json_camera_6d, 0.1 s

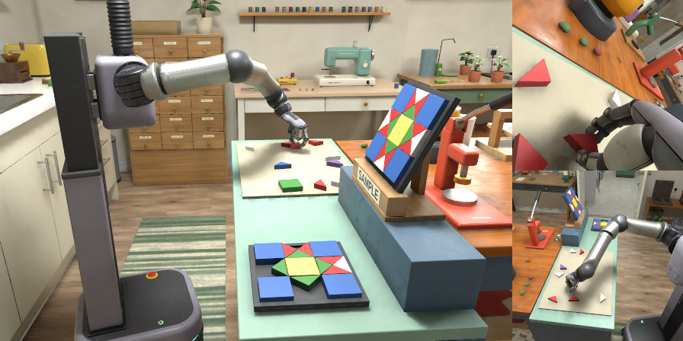R 146 -95 1449, 0 93 36, 85 19 -49, 18, tips 13 24 104, 20 54 105, 5 54 105, -8 34 51. Base. Camera 1269, 0 -93 -36
{"arm": {"position": [0.146, -0.095, 1.449], "rotation": [0.525, -0.305, 0.795, 0.851, 0.186, -0.490], "gripper": 0.018, "thumb": [0.013, 0.024, 0.104], "index": [0.020, 0.054, 0.105], "middle": [0.005, 0.054, 0.105], "ring": [-0.008, 0.034, 0.051]}, "base": [0.000, 0.000, 0.000]}

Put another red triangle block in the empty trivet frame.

{"arm": {"position": [0.141, -0.111, 1.413], "rotation": [0.554, -0.298, 0.777, 0.833, 0.198, -0.518], "gripper": 0.003, "thumb": [0.014, 0.034, 0.101], "index": [0.019, 0.048, 0.103], "middle": [0.005, 0.049, 0.103], "ring": [-0.008, 0.034, 0.050]}, "base": [0.000, 0.000, 0.000]}
